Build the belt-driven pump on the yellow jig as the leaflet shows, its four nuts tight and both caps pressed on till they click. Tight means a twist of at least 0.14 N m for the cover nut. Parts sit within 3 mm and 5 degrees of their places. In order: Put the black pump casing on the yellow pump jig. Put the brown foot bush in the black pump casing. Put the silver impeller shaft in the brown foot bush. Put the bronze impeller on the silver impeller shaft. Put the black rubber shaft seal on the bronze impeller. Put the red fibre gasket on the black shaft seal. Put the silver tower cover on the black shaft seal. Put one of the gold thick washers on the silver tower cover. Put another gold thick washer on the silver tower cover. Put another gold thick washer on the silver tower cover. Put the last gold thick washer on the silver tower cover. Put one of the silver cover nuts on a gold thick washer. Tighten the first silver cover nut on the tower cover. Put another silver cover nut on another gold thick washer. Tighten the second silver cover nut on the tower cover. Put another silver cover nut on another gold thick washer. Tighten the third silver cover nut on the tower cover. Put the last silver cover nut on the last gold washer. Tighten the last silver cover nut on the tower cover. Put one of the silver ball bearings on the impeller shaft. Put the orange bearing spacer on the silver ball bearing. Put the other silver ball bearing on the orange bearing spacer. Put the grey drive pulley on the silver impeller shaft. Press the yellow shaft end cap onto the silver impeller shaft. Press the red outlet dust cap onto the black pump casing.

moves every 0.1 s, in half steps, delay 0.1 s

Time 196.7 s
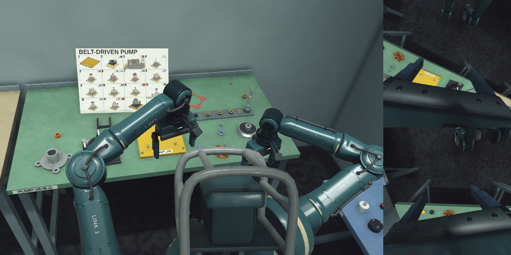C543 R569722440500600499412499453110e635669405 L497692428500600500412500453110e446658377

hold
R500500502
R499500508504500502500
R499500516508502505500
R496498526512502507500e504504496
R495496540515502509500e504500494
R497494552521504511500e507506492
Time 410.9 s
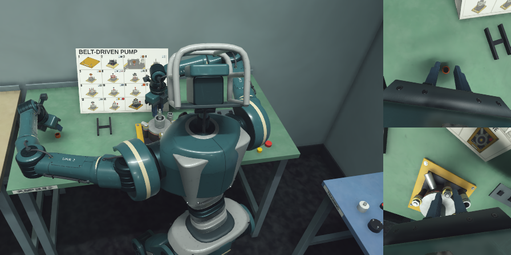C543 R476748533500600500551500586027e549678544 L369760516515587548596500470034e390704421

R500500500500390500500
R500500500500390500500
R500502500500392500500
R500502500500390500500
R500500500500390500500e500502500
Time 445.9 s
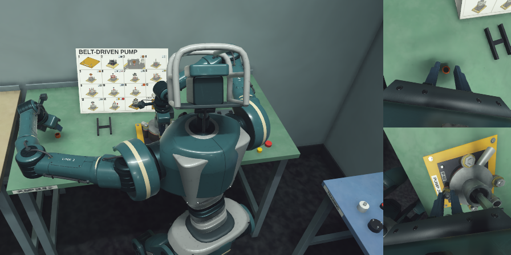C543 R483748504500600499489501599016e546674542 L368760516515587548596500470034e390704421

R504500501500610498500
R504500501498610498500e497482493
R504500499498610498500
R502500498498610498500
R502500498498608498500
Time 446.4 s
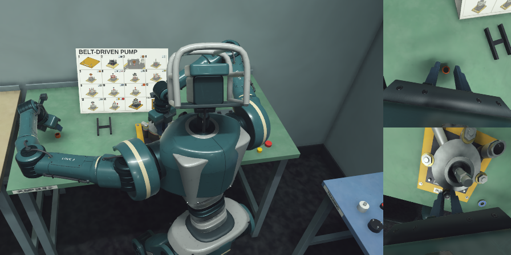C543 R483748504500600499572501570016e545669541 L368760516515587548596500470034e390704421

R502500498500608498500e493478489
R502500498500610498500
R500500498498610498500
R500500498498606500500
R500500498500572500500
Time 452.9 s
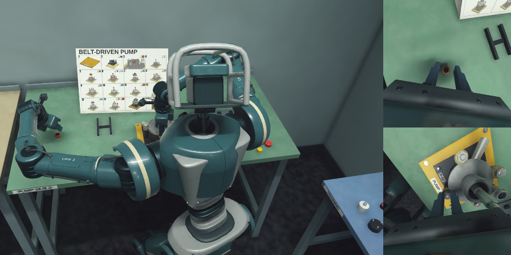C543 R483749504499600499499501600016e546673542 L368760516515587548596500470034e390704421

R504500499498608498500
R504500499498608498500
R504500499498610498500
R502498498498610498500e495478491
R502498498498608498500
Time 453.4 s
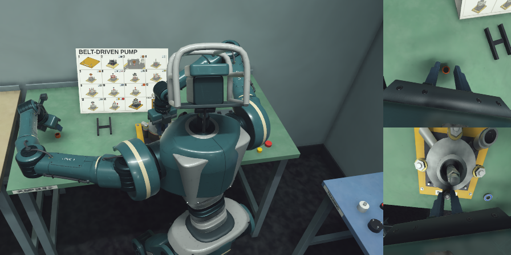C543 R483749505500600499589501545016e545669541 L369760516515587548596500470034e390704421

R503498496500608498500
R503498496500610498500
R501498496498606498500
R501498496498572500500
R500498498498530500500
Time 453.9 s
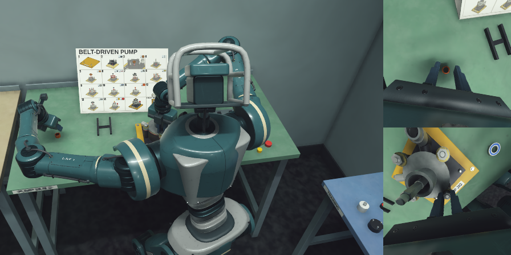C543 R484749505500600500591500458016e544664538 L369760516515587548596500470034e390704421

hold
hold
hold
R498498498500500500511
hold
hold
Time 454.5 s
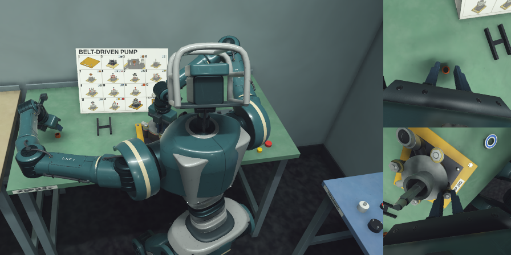C543 R483749504500600500584500446023e544664538 L369760516515587548596500470034e390704421

hold
R502500500500496500500
R502500500500464500500e502502500
R500502500500422500500
R500500500500398500500
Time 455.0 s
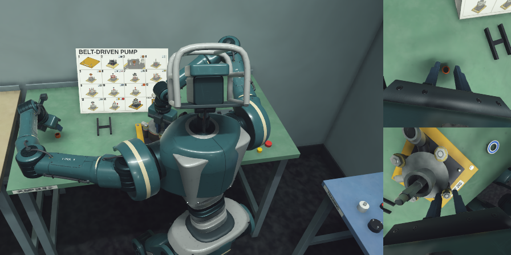C543 R484749504500600500593499463027e544664538 L369760516515587548596500470034e390704421

R500500500500392500500
R500500500500390500500
R500502500500390500500
R500500500500390502500e503512505
R500500500500390500500
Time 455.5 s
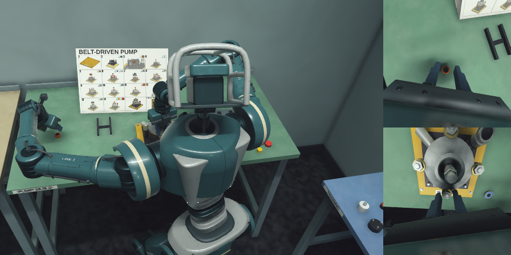C543 R484749504501600499581500558027e545669541 L369760516515587548596500470034e390704421

R500500500500392500500
R500500500500392500500
R502500502500390502500
R500500500500390502500
R500502500500392500500e498510502
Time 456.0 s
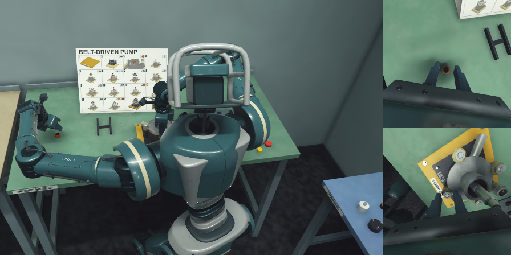C543 R484749504500600499504501600027e546674542 L369760516515587548596500470034e390704421

R500500500500392500500
R500500500500390500500
R500500500500390500500
R500500500500390500500e500508502
R500500500500392500500
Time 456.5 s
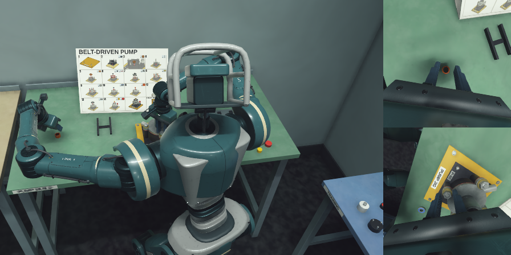C543 R483749504501600499412501548027e546677543 L369760516515587548596500470034e390704421

R500500500500392500500
R500500500500392500500
R500500500500392502500
R502500500500390500500e504506503
R502500500500392500500
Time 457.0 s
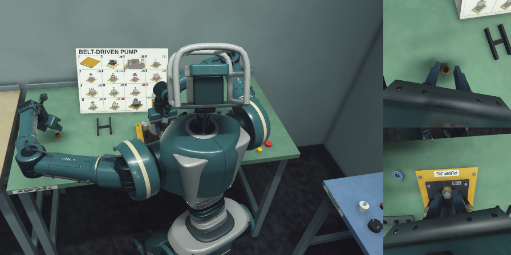C543 R484749504500600499412500452027e547680544 L369760516515587548596500470034e390704421

R500500500500390500500
R500502500500390500500
R500500500500394500500e498504500
R500500500500428500500
R500500500500470500500
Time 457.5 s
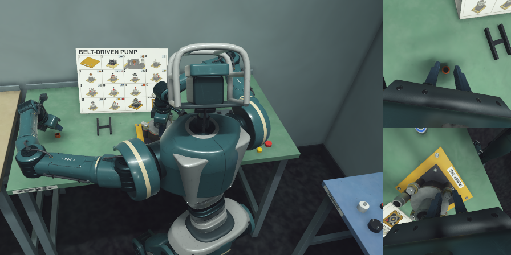C543 R484749504500600499490499401027e547682544 L369760516515587548596500470034e390704421

R500500500500494500500
R500500502500500500481
hold
R500500500
hold
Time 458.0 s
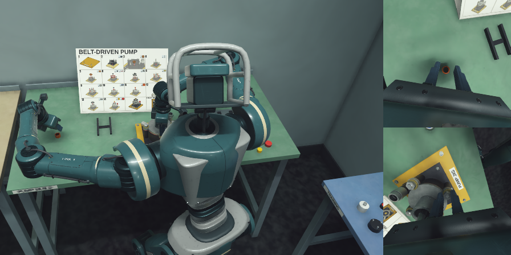C543 R484749504500600499496499400018e547682544 L369760516515587548596500470034e390704421

R500500500500504500500
R500500500500536500500
R500500500500578500500
R500500500500602500500
R500500502500608498500e498486498
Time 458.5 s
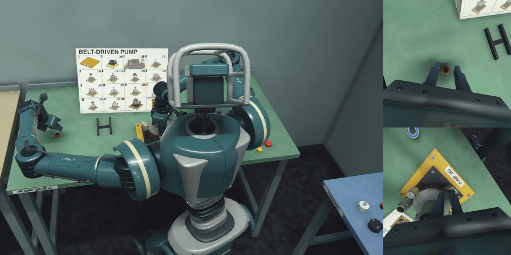C543 R484749504500600499460499408016e547682544 L369760516515587548596500470034e390704421

R500500502500610498500
R500500502500610500500
R500500502500610500500
R502500502500610498500e497486495
R502500502500608498500
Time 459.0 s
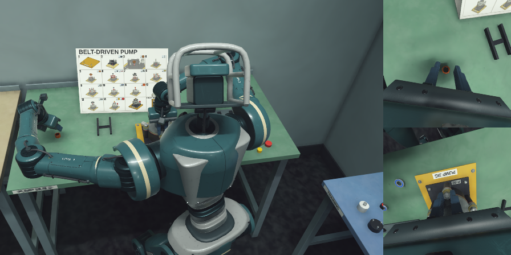C543 R483749504500600499401500485016e546680544 L369760516515587548596500470034e390704421

R502500502500608498500
R502500502500610498500
R504500503500610498500e499484496
R504500503500610498500
R504500503500610498500
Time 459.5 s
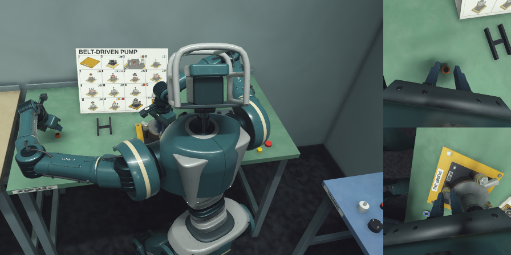C543 R483749504500600499427501569016e546677543 L368760516515587548596500470034e390704421

R504500503500610498500
R504500501500608498500e497482493
R504500501500608498500
R504500501498610498500
R504500499498610498500
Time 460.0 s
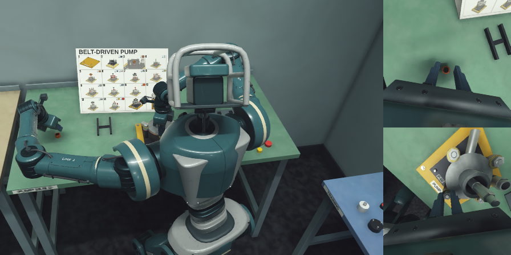C543 R483749504499600500519500598016e546673542 L369760516515587548596500470034e390704421

R504500499498610498500e497480493
R504500499498610498500
R502500498498610498500
R502500498498610498500
R503500496498610498500e493478489
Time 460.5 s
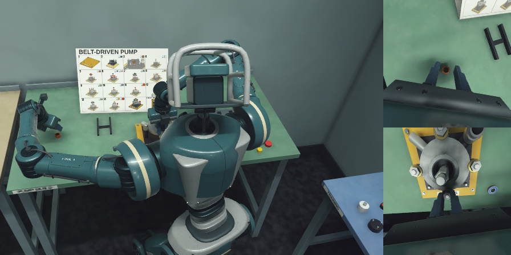C543 R483749505500600500596500527016e545669540 L369760516515587548596500470034e390704421

R503500496498608498500
R501500496498606498500
R501500496500574500500
R500500498500530500500
hold
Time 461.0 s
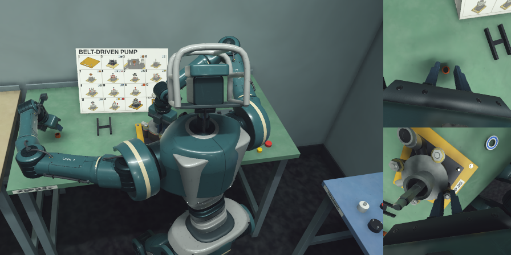C543 R484749505500600500585500447016e544664538 L369760516515587548596500470034e390704421

hold
R498500498498500500511
hold
hold
hold
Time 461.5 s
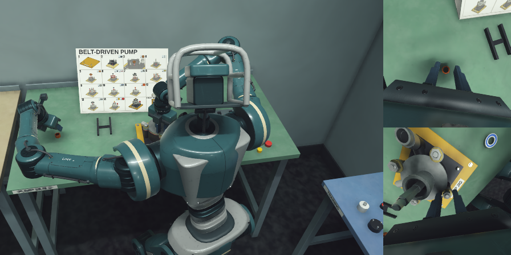C543 R483749504500600499584499446027e544664538 L369760516515587548596500470034e390704421

R500500500500482500500
R502500500500442500500
R502500500500408500500
R500500500500392500500
R500500500500390500500e501514506
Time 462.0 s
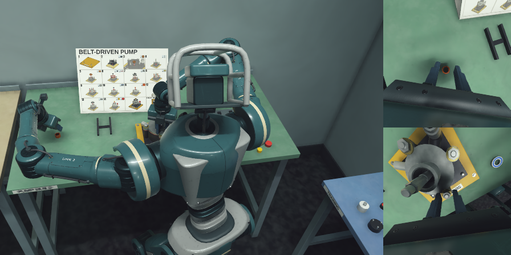C543 R484749504501600499600499491027e545667539 L369760516515587548596500470034e390704421

R500500500500390502500
R500500500500392502500
R500500500500392500500
R500500500502390500500
R500500500500392502500e505510505
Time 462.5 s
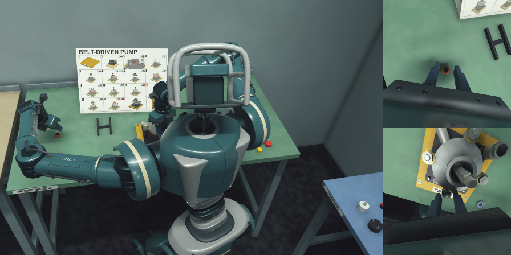C543 R484749504501600499568500573027e545671541 L369760516515587548596500470034e390704421

R500500500500390502500
R500500502500392500500
R500500500500390500500
R500500500500392500500
R500500500500392500500e500508502
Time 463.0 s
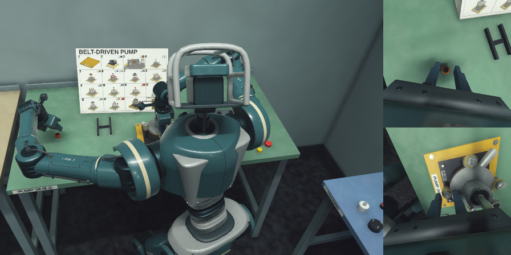C543 R483749504500600499465501594027e546675542 L369760516515587548596500470034e390704421

R500500500500390500500
R500500500500390502500
R502502500500392502500
R502502500500390500500
R500500500500390500500e498502500
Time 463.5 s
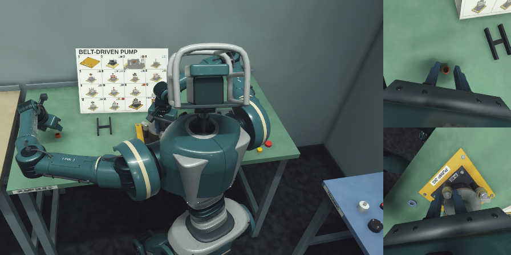C543 R484749504500600499402500521027e547679543 L369760516515587548596500470034e390704421

R498500500500392500500
R500500500500392500500
R500500500500390500500
R500500500500390500500
R500500500500392500500
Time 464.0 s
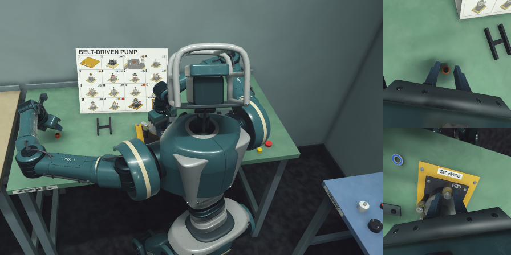C543 R484749504501600499424500435027e546681544 L369760516515587548596500470034e390704421

R500500500500392500500e502506502
R500500502500408500500
R500500500500448500500
R500500500
hold
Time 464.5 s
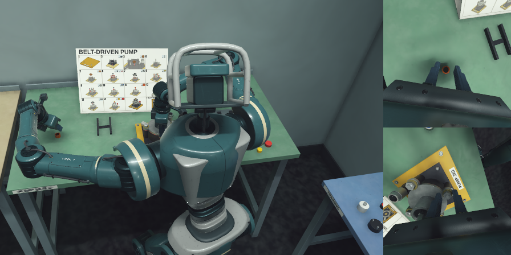C543 R483749504501600499496499400027e546683544 L369760516515587548596500470034e390704421

R500500500500500500481
hold
hold
hold
hold
